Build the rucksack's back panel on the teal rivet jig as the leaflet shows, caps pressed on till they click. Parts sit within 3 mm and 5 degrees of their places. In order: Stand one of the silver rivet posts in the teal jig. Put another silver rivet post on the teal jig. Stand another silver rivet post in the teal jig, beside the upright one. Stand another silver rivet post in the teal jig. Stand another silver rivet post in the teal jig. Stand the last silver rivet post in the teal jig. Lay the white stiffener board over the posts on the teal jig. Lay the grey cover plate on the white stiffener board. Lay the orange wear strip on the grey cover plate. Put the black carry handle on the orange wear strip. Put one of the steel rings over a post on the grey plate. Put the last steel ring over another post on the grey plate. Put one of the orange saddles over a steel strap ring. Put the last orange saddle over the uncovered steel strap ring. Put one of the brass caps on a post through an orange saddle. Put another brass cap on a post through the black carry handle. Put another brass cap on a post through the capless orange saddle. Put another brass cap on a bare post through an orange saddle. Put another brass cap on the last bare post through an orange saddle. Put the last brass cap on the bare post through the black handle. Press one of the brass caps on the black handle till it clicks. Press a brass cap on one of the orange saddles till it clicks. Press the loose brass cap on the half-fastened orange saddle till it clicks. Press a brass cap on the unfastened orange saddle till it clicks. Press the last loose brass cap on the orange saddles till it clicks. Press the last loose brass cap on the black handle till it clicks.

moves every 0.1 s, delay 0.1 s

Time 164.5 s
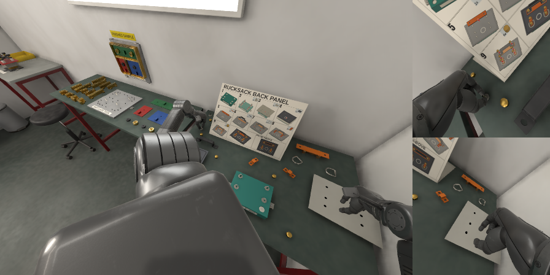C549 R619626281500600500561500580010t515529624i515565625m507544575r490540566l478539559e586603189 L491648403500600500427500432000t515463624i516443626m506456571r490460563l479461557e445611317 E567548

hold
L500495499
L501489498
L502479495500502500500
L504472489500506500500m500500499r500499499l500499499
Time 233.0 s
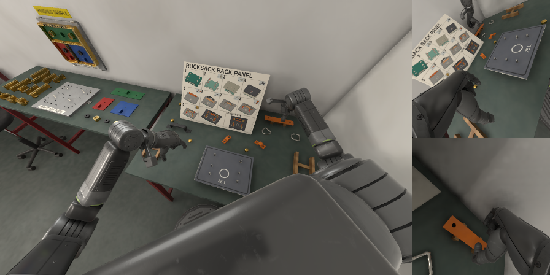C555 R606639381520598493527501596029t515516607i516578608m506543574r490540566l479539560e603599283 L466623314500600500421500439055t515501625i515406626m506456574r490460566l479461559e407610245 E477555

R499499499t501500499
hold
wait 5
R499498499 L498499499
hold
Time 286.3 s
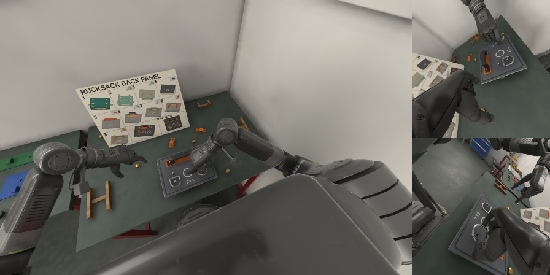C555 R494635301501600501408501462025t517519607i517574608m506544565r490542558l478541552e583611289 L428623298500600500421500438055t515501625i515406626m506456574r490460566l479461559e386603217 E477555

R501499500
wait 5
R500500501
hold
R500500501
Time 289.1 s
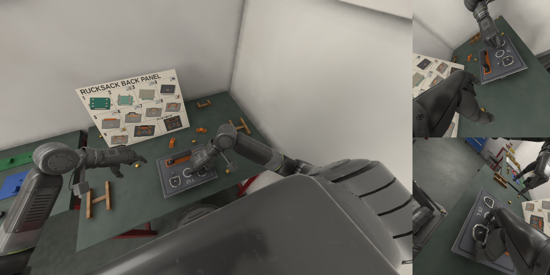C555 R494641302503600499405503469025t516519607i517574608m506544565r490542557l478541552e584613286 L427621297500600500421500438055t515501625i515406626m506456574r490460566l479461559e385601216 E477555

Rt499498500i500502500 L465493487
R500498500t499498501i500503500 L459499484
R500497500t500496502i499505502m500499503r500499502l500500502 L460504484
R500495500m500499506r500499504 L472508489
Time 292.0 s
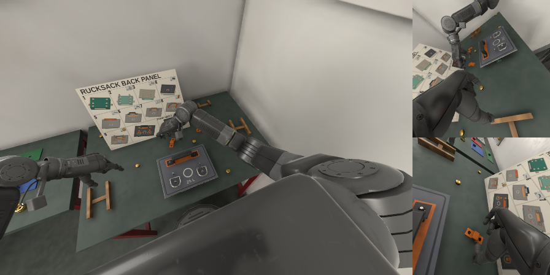C555 R454643344500600500400500508033t516514609i516580610m506543574r490540566l479539559e544609306 L407623289500600500421500438055t515501625i515406626m506456574r490460566l479461559e380595204 E477555

hold
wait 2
R503505499
R504511499500501501500
R503515499
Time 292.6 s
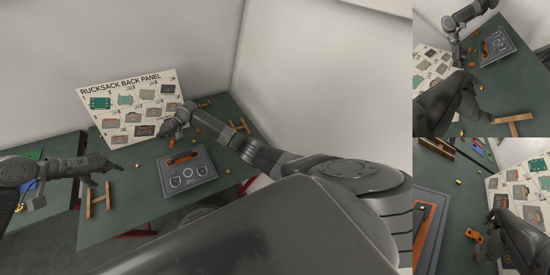C555 R455644344501600500400500508033t516514609i516580610m506543574r490540566l479539559e545609305 L407623289500600500421500438055t515501625i515406626m506456574r490460566l479461559e380595203 E477555

R502513500
R501509500
R501506500
hold
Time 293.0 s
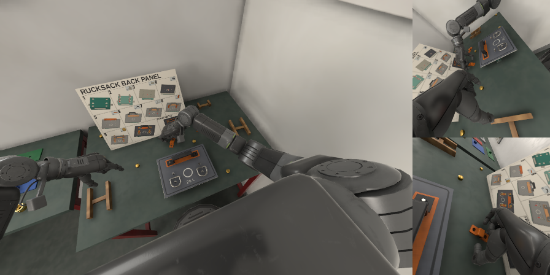C555 R455649344500600500400500509033t516514609i516580610m506543574r490540566l479539559e545610304 L407623289500600500421500438055t515501625i515406626m506456574r490460566l479461559e380595203 E477555

hold
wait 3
Rt501505498i501495498
Rt501511498i501489498
Rt501511498i501489498
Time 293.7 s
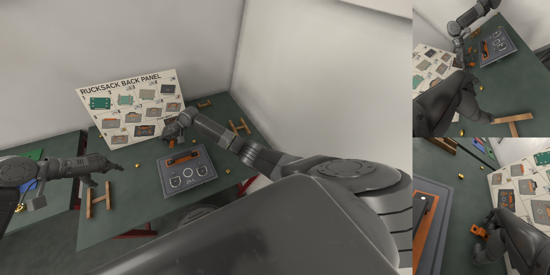C555 R455650344500600500400500508029t516517608i516577609m506543574r490540566l479539559e545610304 L407623289500600500421500438055t515501625i515406626m506456574r490460566l479461559e380595203 E477555

Rt501510499i501490499
Rt501507500i501489500
Ri501495500
Rt501504500i501495500
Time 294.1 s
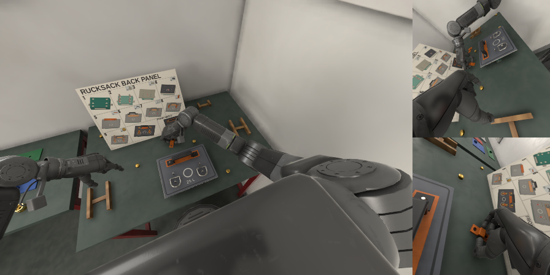C555 R455650344500600500400500508009t517529607i518563608m506543574r490540566l479539559e545610304 L407623289500600500421500438055t515501625i515406626m506456574r490460566l479461559e380595203 E477555

Rt500499500i500499500
Rt499496498i500496498m500500499r500500499l500500499
Rt499498498i500495497m500500497r500500497l500500497
Ri501496498
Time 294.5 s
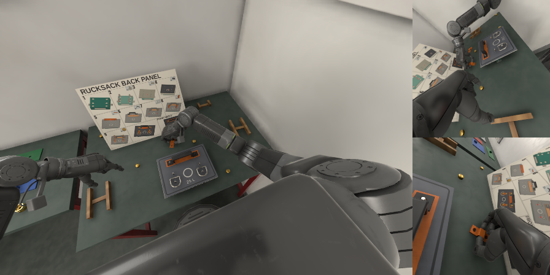C555 R455650344500600500400500508010t517527606i518561607m506543573r490540565l479539559e545610304 L407623289500600500421500438055t515501625i515406626m506456574r490460566l479461559e380595204 E477555

Rt501504499i501496499m500500497r500500497
Ri500497500m500500497r500500497l501501498
Rm500500497l501501498
Rt500503499i501495499m500500497r500500497l501501498
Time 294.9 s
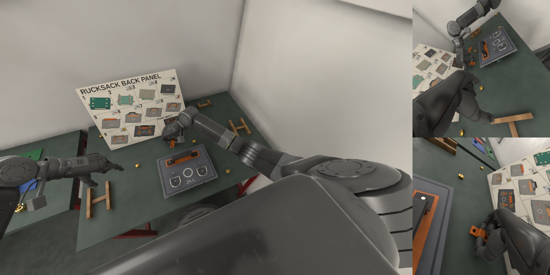C555 R455650344500600500400500508008t518529606i518560607m507544570r491540562l479540556e545610304 L407623289500600500421500438055t515501625i515406626m506456574r490460566l479461559e380595203 E477555

Rm500500497l500500498
R501495500m500500497r499500497l500500498
R501490499
R502480499t500501499i501494497m500501498r500501498l500501498
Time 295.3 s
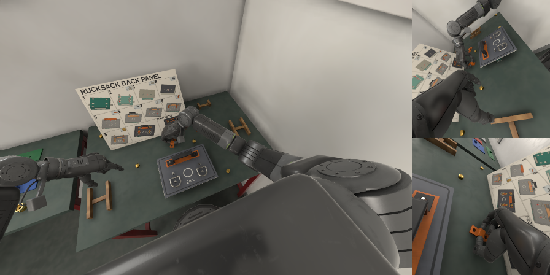C555 R455649344500600500400500508007t518530606i519560609m507544565r490540558l479540553e545610304 L407623289500600500421500438055t515501625i515406626m506456574r490460566l479461559e380594203 E477555

R502470497500499500500
R503459490499497500500
R505454481499495500500m500501499r499501499l500501499
R508459467500491500500
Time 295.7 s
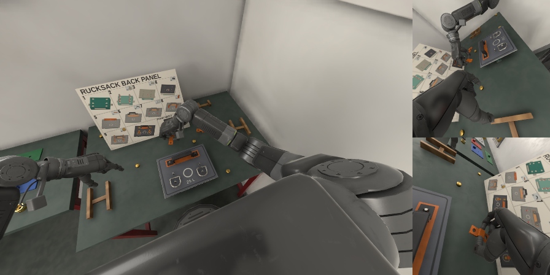C555 R456636341500600500400500506008t518530606i519560608m507545564r491541557l479541551e546608307 L407623289500600500421500438055t515501625i515406626m506456574r490460566l479461559e380595203 E477555

R510470456500488500500
R512483448499486500500r500502500
R513493445499485500500
R513500443499485500500
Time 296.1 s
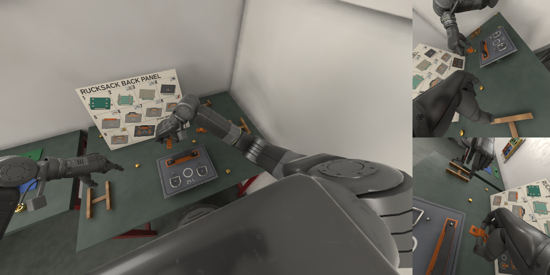C555 R459625324499600500401500490008t518530606i519560608m507545563r490543556l478542551e550609306 L407623289500600500421500438055t515501625i515406626m506456574r490460566l479461559e380595204 E477555

R512505444500485500500
R511508447500485500500
R511511452499487500500
R509513465499490500500e507510485
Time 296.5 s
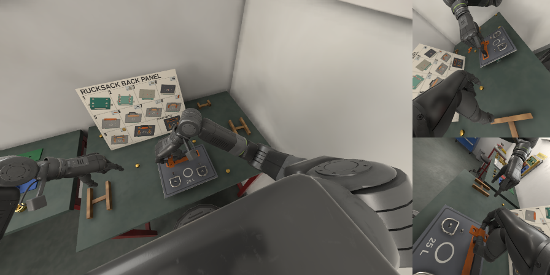C555 R463628302499600501405500469008t518530606i519560608m507545563r490543556l478542551e555613300 L407623289500600500421500438055t515501625i515406626m506456574r490460566l479461559e380595204 E477555

R506513479499494500500e505508487
R502508491e502504493 L501499500
hold
hold
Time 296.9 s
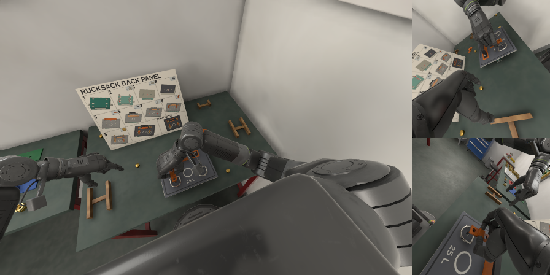C555 R465632294499600500407499463008t518530606i519560608m507545563r490543556l478542551e556615297 L407623289500600500421500438055t515501625i515406626m506456574r490460566l479461559e380595204 E477555

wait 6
R501500501
hold
hold
hold
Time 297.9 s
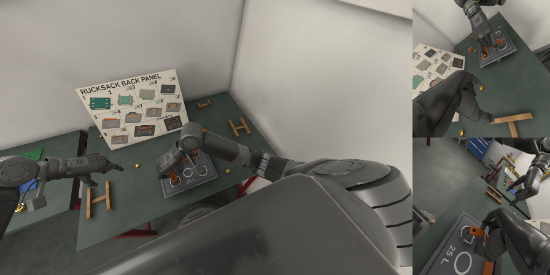C555 R465632294500600500407499463008t518530606i519560608m507545563r490543556l478542551e556615297 L407623289500600500421500438055t515501625i515406626m506456574r490460566l479461559e380594204 E477555

R501505500500501503500
R501510501500502505500
R501512501500502504500
R501510500
R501509500
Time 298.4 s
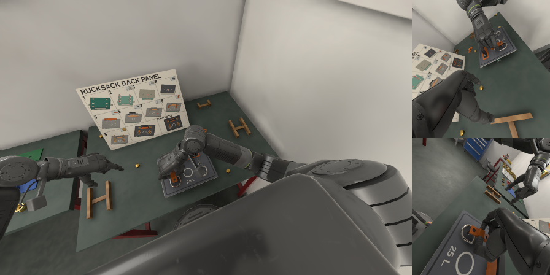C555 R465636295495600500407495465008t518530606i519560608m507545563r490543556l478542551e559617294 L407623289500600500421500438055t515501625i515406626m506456574r490460566l479461559e380595204 E477555

R501508500i501494496
R501506500
R501504500
hold
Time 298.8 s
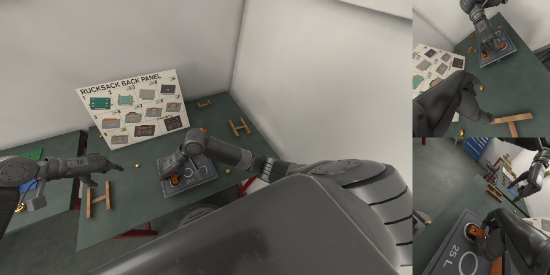C555 R465639294495600500407495465008t518529606i519559607m507545563r490543556l478542551e560617293 L407623289500600500421500438055t515501625i515406626m506456574r490460566l479461559e380595204 E477555

hold
hold
Rt500501500i500497499
Rt500501500i500499500
Rt500499500i500501500
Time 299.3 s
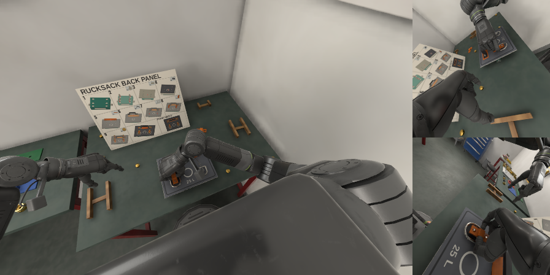C555 R465640295495600500407495465008t518529607i519560608m507545563r490543556l478542551e560617293 L407623289500600500421500438055t515501625i515406626m506456574r490460566l479461559e380594204 E477555

Rt500498499i500501499
Rt500497499i500502499
Rt499497500i500502500
Rt499494500i499508500m500499504r500498503l500498503
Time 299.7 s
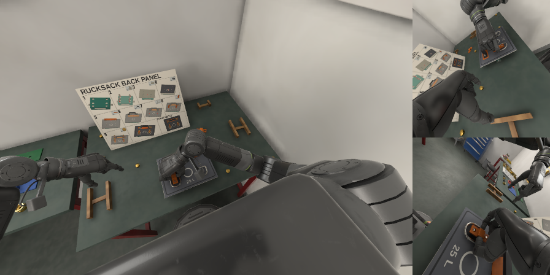C555 R465640295495600500407495465012t518527606i519562607m507545563r490543556l478542551e560617293 L407623289500600500421500438055t515501625i515406626m506456574r490460566l479461559e380594204 E477555

Rt499496500m500500506r500499503l500499503
Rt500499500i499506500m500500506r500498506l501498506
Rt500501500i499502500m500500506l500499504
R501497500m500499505r500500504l500500503
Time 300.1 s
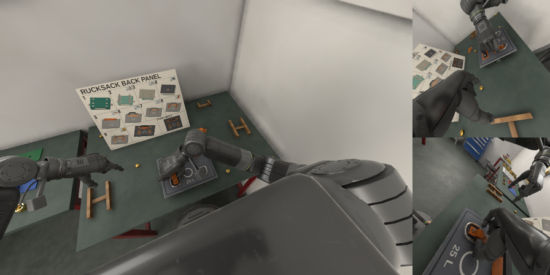C555 R465640295495600500407495465020t517523606i518570607m507545569r490541561l478540555e560617293 L407623289500600500421500438055t515501625i515406626m506456574r490460566l479461559e380594204 E477555

R501492500r500500502l500500502
R502484502500502500500m500499502r500500502
R503474506500504500500
R507470514500511500500r500500502l501500501
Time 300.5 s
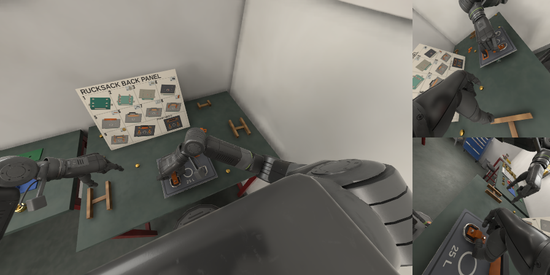C555 R465635295495600500406495466018t517523606i517570607m507544574r490541564l478540558e560616295 L407623289500600500421500438055t515501625i515406626m506456574r490460566l479461559e380595204 E477555

R511473525500520500500r500499501
R515482533500527499500r500499501
R516490536500530499500l500499501
R516497537500531499500e508504491
